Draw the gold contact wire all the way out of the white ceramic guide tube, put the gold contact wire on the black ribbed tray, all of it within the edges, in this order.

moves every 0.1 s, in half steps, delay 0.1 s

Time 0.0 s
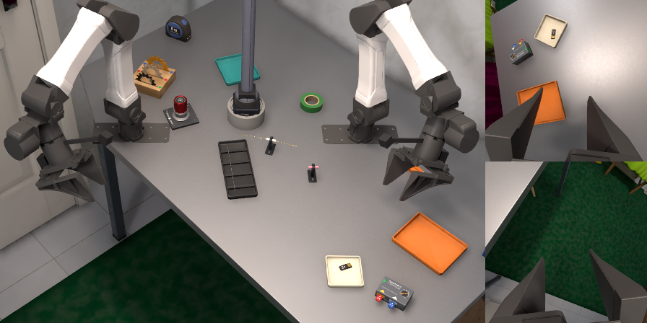C548 R428825513536586463490464407075 L594826521475586456467536588075

hold
R507498500499494502500
R520496498500486504496
R534494494500474507500
R547490491497466510497
R555490493496460511500
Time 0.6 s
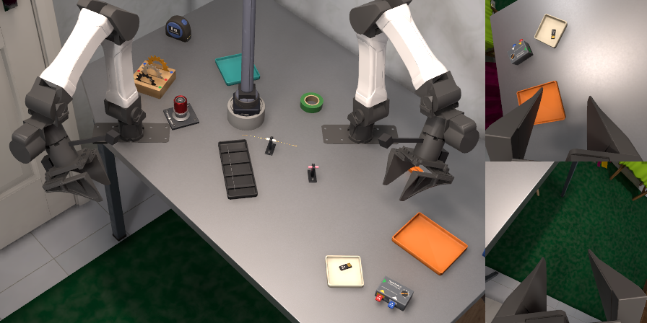C548 R432824513538586467502463407068 L594826521475586456467536588075

R557490499496460511497
R557492501496460511500
R558492504494460510500
R558494509494460510500
R556496512494460510495
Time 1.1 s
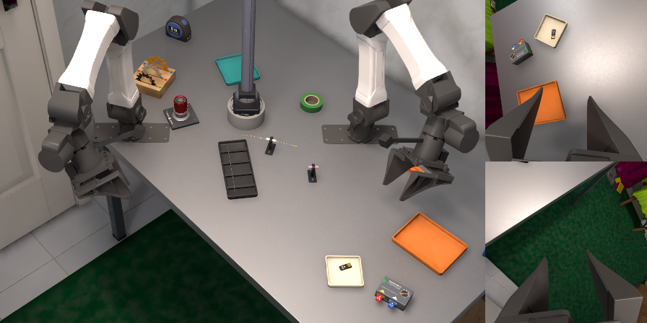C548 R447822512540588474535459416065 L594826521475586456467536588075

R556498515494458510500
R556496515494458510497
R555496517494460510500
R555498521494460510500
R555498525492460509500
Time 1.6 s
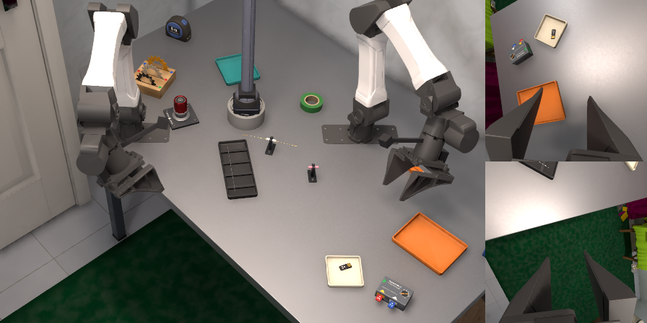C548 R461821515541589482564458436057 L594826521475586456467536588075

R552498526492460509495
R551498528490458508500
R551496528489458507497
R550496530487460506500
R549494531485460505497
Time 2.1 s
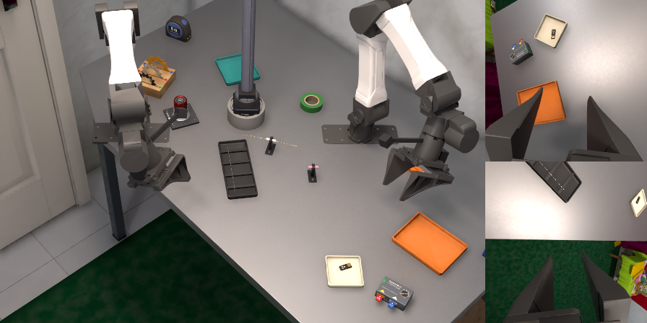C548 R475821522541591489584458465049 L594826521475586456467536588075

R547492530484460504500
R545490529480460502500
R543492533480460502500
R542498539480458502495
R539504544485458502500
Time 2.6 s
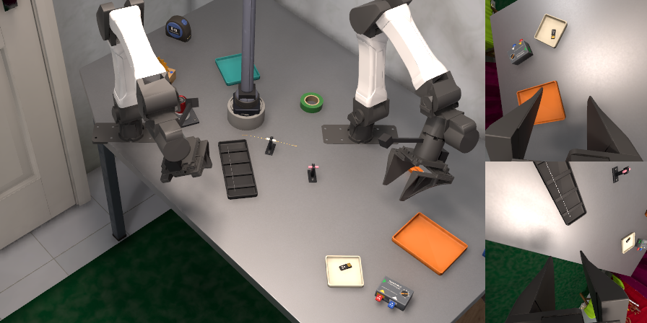C548 R486821531540591494591460499041 L594826521475586456467536588075

R535508546486460504497
R532508547486460504500
R531506549485460502500
R531506549484460500500
R529506550484460500496
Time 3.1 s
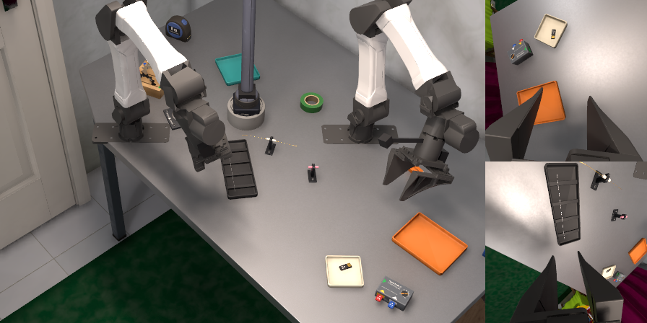C548 R495823543539592499587463533038 L594826521475586456467536588075

R528508551485458498500
R525508552485458498500
R523510551485460498500
R522510553483460497500
R521512554484460495500
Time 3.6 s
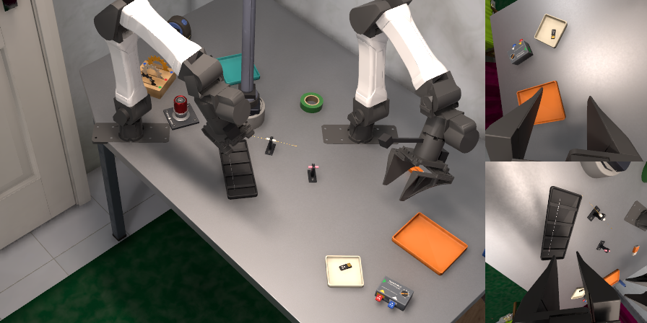C548 R502825556539592503570468564034 L594826521475586456467536588075

R519514553484460495500
R518518552486460496500
R515522553484458495500
R513526552487460495500
R514532550489464496500
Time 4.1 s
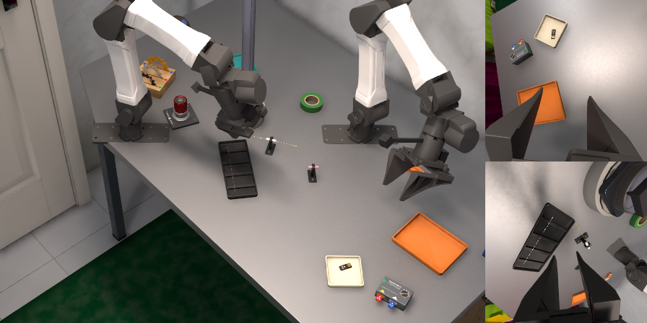C548 R506830570539592507543475587034 L594826521475586456467536588075

R514536539490470497500
R513540529491478499500
R509538517495486501500
hold
hold
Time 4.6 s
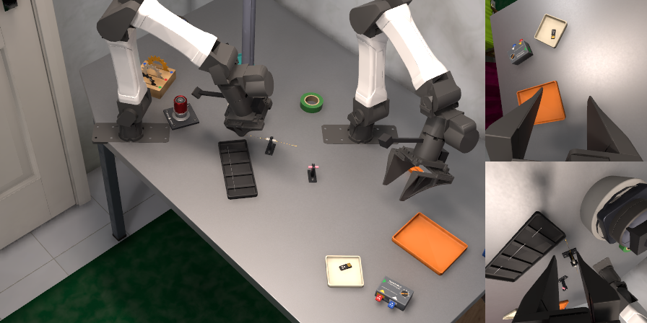C548 R509837577540591509526479594034 L594826521475586456467536588075

hold
R506522506496494500496
R511534509494492499488
R512538512494490499500
R511534509496492500493
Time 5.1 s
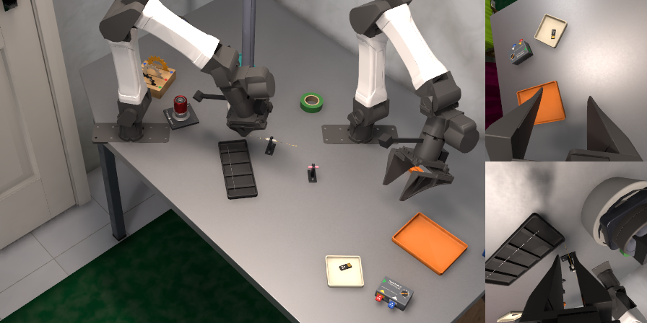C548 R511840579540591509523481595022 L594826521475586456467536588075

R509528505
R506524501
R502518501
hold
hold
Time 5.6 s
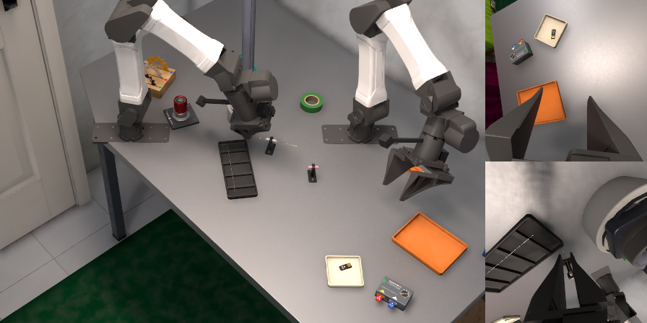C548 R513844580540591509520481596015 L594826521475586456467536588075

hold
R498510499497500501485
hold
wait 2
R496504500
R487500502498500499500
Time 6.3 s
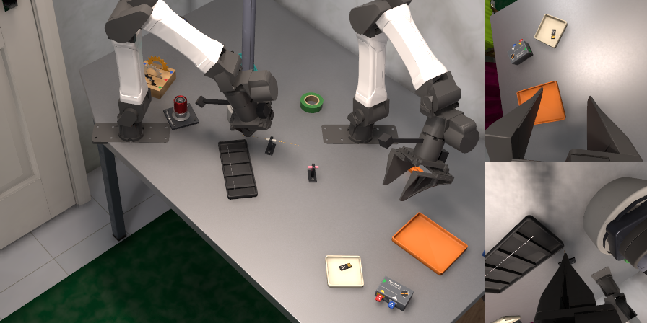C548 R512844580540591509520482596000 L594826521475586456467536588075

R470496508
R446496512498500499500
R430498516500500500500
R424502518501502503500
R424502518
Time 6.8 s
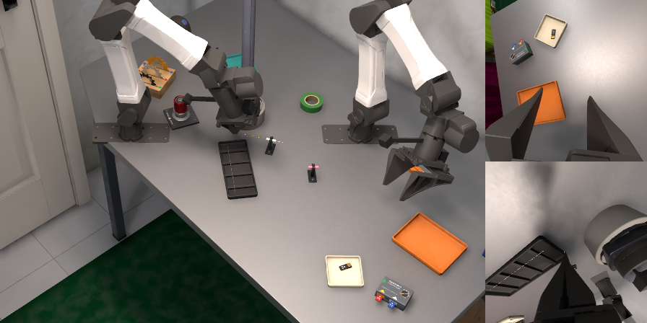C548 R502844582541591509520482596000 L594826521475586456467536588075

R424502518
R431492515
R447472511500500500500
R465460507498500499500
R478460506
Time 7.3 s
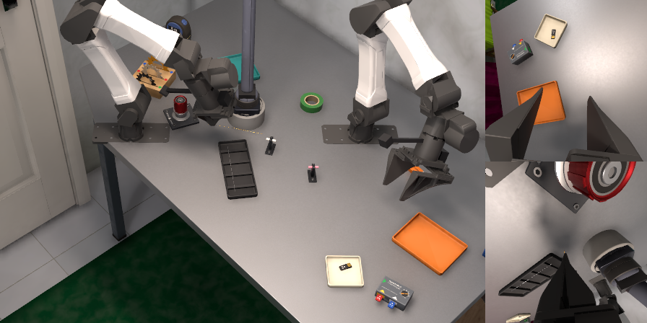C548 R489840586542590509520481596000 L594826521475586456467536588075

R493466503
hold
R503486499
hold
hold
R507492492500510500500
